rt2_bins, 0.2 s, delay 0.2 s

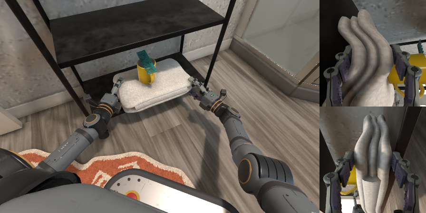R 681 61 182, 53 85 0, 0 0 -100, 63. L 538 358 213, 98 12 -18, 20 -21 96, 63. Head 19 54. Camera 122 25 758, 55 19 -81, 33 -95 0

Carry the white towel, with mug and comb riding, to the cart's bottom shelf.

0 128 128 128 128 128 128 135 128 128 128 128 128 128 134 128 128
